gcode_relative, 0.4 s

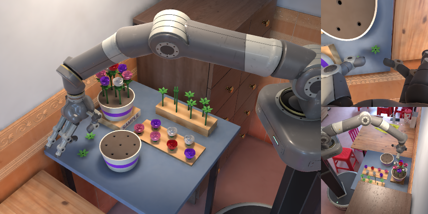R 720 -261 884, 3 3 -100, 79 61 4, 45, tips 0 -35 157, 30 125 157, 0 33 160, -30 125 157. Base. Camera 574 713 1827, -11 -75 -65, -99 15 0

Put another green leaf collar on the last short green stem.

G91 G1 X8.4 Y3.2 Z-48.4 A0.0 B0.0 C0.0 S45.2
